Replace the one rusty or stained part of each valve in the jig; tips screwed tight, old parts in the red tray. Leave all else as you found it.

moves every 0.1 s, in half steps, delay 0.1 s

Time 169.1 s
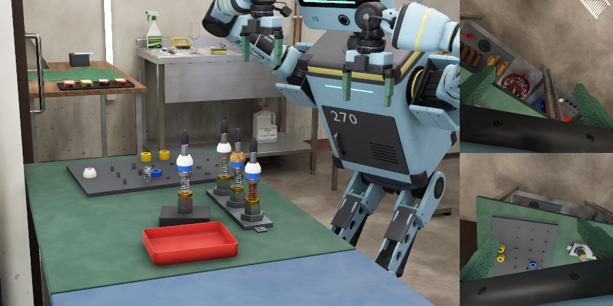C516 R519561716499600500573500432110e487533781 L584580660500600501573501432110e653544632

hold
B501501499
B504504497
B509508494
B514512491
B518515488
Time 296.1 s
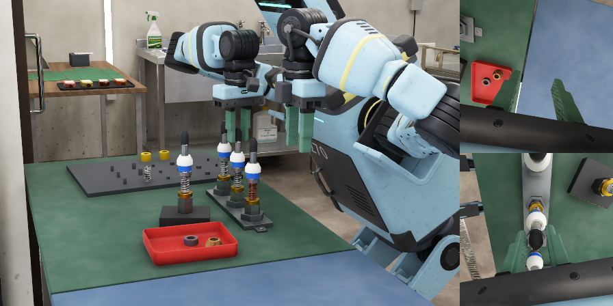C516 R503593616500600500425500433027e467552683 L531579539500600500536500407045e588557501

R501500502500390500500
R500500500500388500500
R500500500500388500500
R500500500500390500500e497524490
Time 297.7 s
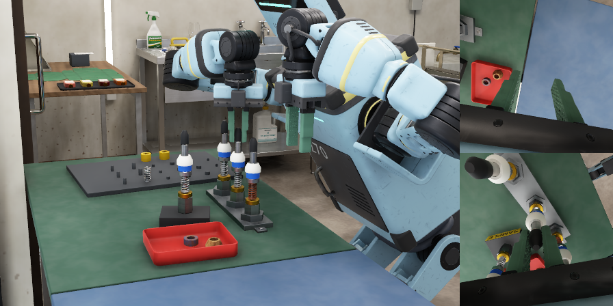C516 R503594616500600500599500489017e465561679 L531579539500600500536500407045e588557501

R500498500500612500500e506466513
R500498500500612500500
R500498500500610500500
R500498500500612500500
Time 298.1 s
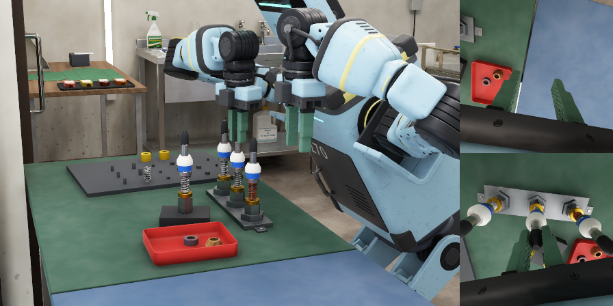C516 R503594616500600500558500418017e466554682 L531579539500600500536500407045e588557501

R500498500500612500500e510464513
R500498500500612500500
R500498500500610500500
R499498498500610500500e515464509
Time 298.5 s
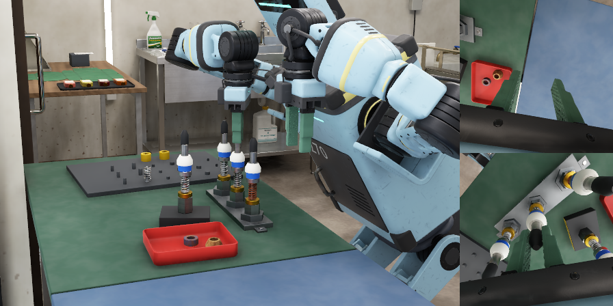C516 R503594616500600500478500403017e468547684 L531579539500600500536500407045e588557501

R499498498500612500500
R500498500500612500500
R500498500498610501500e521460507
R500498500500612500500
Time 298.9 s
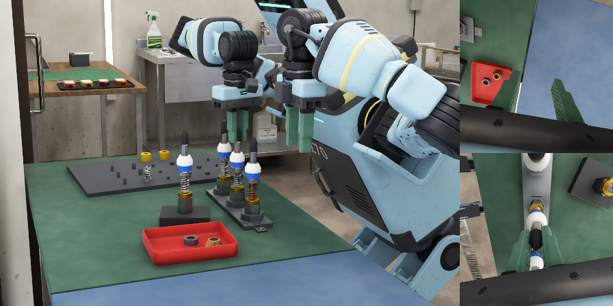C516 R503594616500600500413500451017e471540686 L531579539500600500536500407045e588557501

R500496500500612500500
R499496498500612500500e525460506
R499496498500610500500
R500496500500610500500
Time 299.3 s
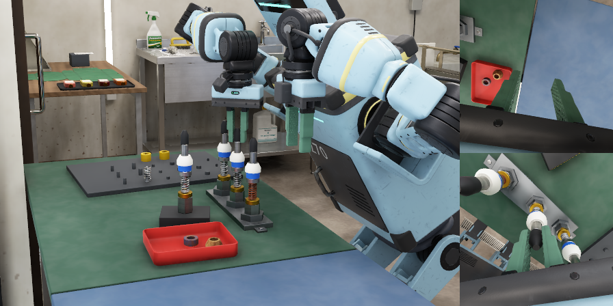C516 R503594616500600500405500533017e475532688 L530579539500600500536500407045e588557501

R500496500498610501500e534456504
R500496500500612503500
R502496499500610500500
R500496500500610500500
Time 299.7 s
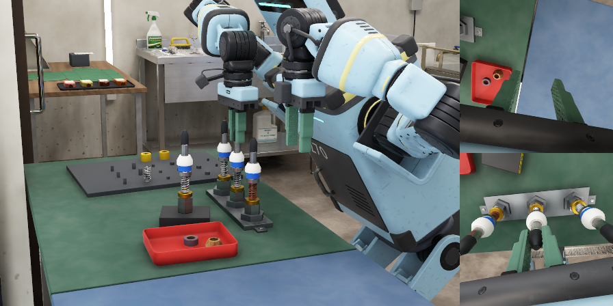C516 R503594616500600500461500592017e482523689 L530579539500600500536500407045e588557501

R499496498500612500500e530470499
R499496498500612500500e514486502
R500496500500608500500e504496502
R500496500498574501500e500500503
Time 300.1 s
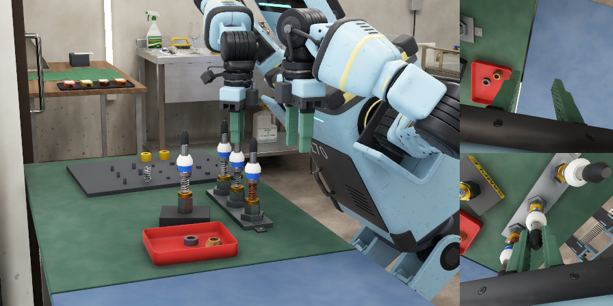C516 R503594616500600501542499591017e488517688 L531579539500600500536500407045e588557501

R500496500498530501500
hold
hold
hold
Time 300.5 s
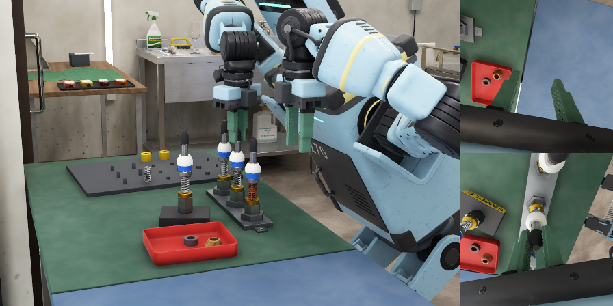C516 R503594616500600501569500572017e488517688 L530579539500600500536500407045e588557501

hold
R499494498
hold
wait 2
R502498499500454500510e458542502
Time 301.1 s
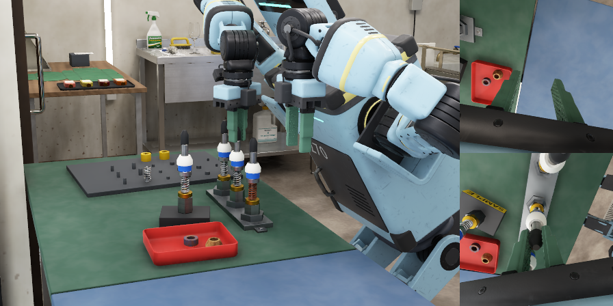C516 R503594616500600501569499572017e488517688 L530579539500600500536500407045e588557501

R502498499500406500500
R497500500499390498500
R498500501498390501500
R501502502498390501500
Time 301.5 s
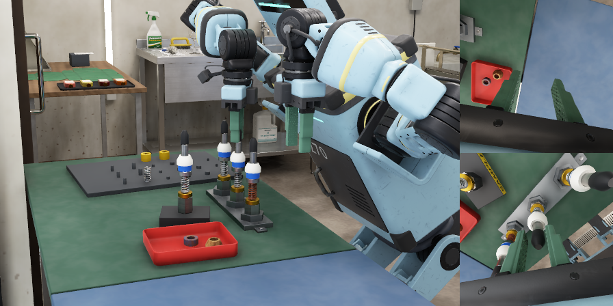C516 R503593615500600500511500599027e479527688 L530579539500600500536500407045e588557501

R503502500500388500500
R500502500500388500500
R500502500500388500500
R500500500500390500500
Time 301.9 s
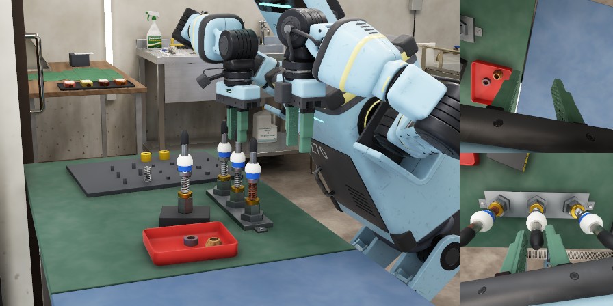C516 R503593616500600500433500574027e473536687 L530579539500600500536500407045e588557501

R500500500500390500500e487530490
R500500500500388500500
R501500502500388500500
R500502500500390500500
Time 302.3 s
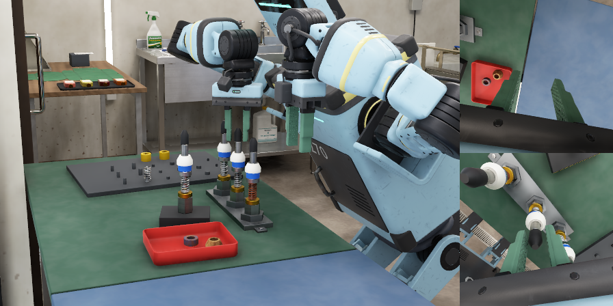C516 R503593616500600500400500500027e469544685 L531579539500600500536500407045e588557501

R500502500500390500500
R502500499500390500500e491530489
R502500499500388500500
R500500500500388500500
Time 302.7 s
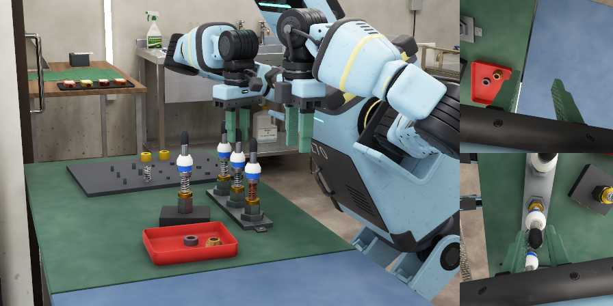C516 R503593616500600500433500426027e467552683 L531579539500600500536500407045e588557501

R500502500500388500500e494526492
R500502500500388500500
R501500502500390500500
R500500500500390500500
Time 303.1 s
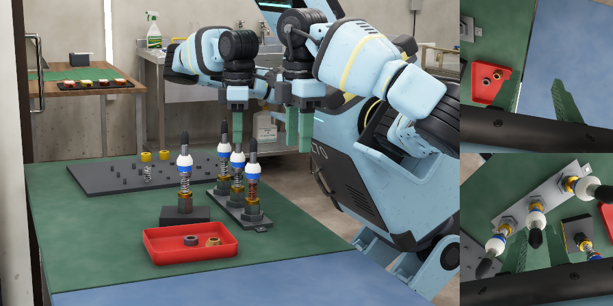C516 R503594616500600500510500401027e465558681 L531579539500600500536500407045e588557501

R500500500500388500500
R500500500500392500500e501506494
R500500500500394500500e501492502
R500500500500394500500
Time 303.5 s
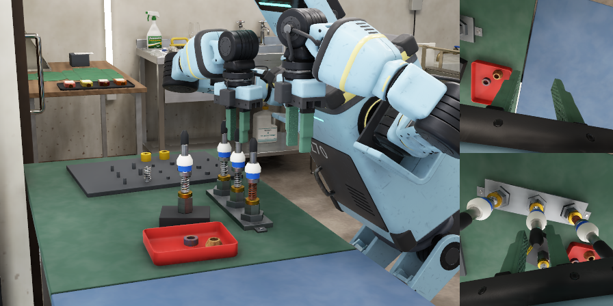C516 R503593616500600500580500440027e465563679 L530579539500600500536500407045e588556501

R500502500500394500500e501510494
R500500500500392500500
R500500500500396500473e499510496
R500500500500464500500e502486503
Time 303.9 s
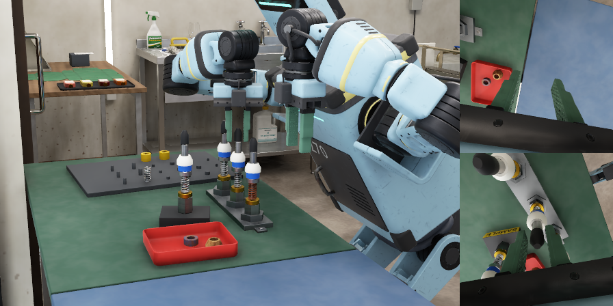C516 R503594616500600500599500516027e464565678 L531579539500600500536500407045e588556501

R500500500500552500500
R500498500500600500500
R500498500500612500500e504468512
R500498500500612500500
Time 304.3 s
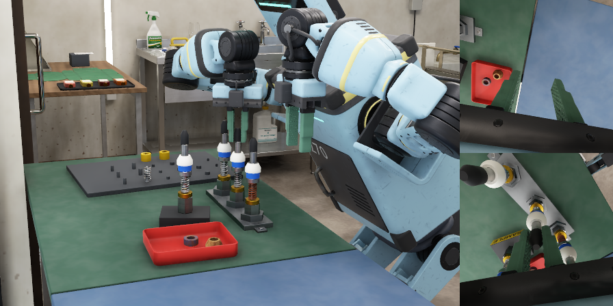C516 R503594616500600500598500478017e465561679 L531579539500600500536500407045e588557501

R500498500500612500500
R500498500500612500500e507466512
R500498500500612500500
R500498500500610500500
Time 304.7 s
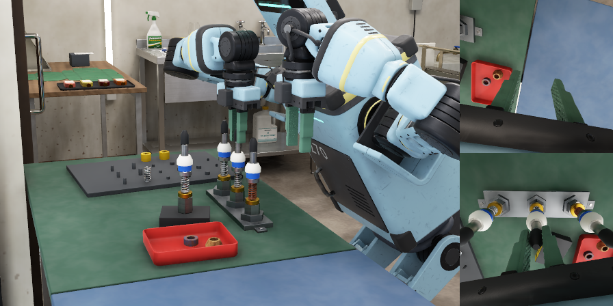C516 R503594616500600500549500413017e466554682 L530579539500600500536500407045e588557501

R500498500500610500500e509468511
R500498500500612500500
R500498500500612500500e513462513
R499498498500612500500
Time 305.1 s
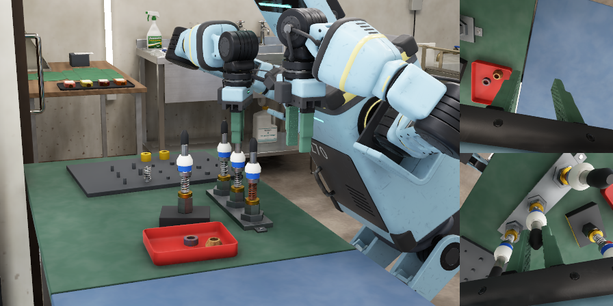C516 R503594616500600500468500405017e468548684 L530579539500600500536500407045e588557501

R499496498500612500500
R500496500498610501500e517462509
R500496500498610501500
R500496500498612501500
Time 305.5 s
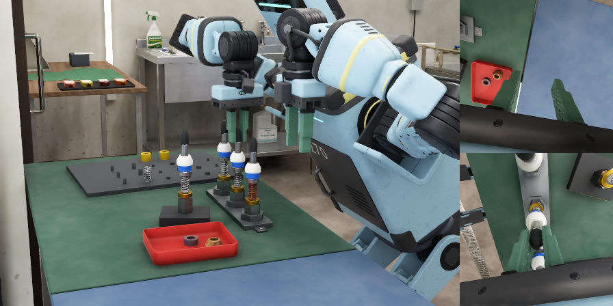C516 R503594616500600500408500460017e471540686 L530579539500600500536500407045e588557501

R499496498500612500500e523458507
R499496498500610500500
R499496498498610501500
R500496500500612503500e531458506
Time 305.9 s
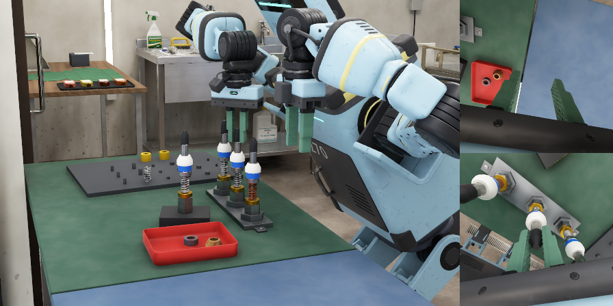C516 R503594616501600500409500542017e475532688 L530579539500600500536500407045e588557501

R500496500498612501500
R499496498498612501500
R499494498500612500500e540454499
R499494498500610500500
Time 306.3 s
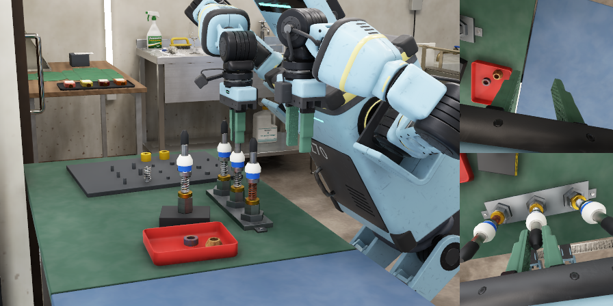C516 R503594616500600500471500596017e482524689 L531579539500600500536500407045e588557501

R500496500498610501500e528472500
R502498499498612501500e511490501
R499498498500608500500e503498500
R499496498500574500500e501500502
